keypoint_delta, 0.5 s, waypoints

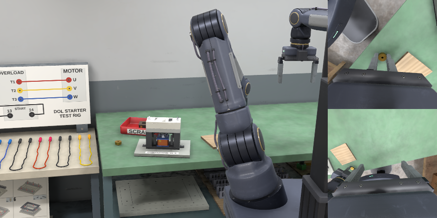R 488 339 1524, 0 100 0, 100 0 3, 110. L 250 561 1395, 0 100 0, -75 0 66, 23. Base. Camera 577, 0 29 96, 100 0 0

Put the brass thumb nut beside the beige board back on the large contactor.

R500500500 L381382516496500484504500516
